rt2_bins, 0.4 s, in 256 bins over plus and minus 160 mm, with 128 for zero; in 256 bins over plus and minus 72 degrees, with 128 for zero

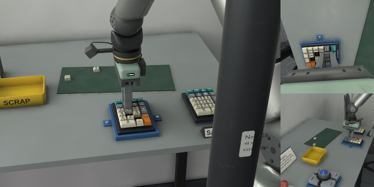R 531 182 48, -1 1 -100, 100 1 0, 18. Camera -424 318 647, 84 -15 -51, -18 -98 0

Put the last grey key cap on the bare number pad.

0 128 128 127 128 128 128 191
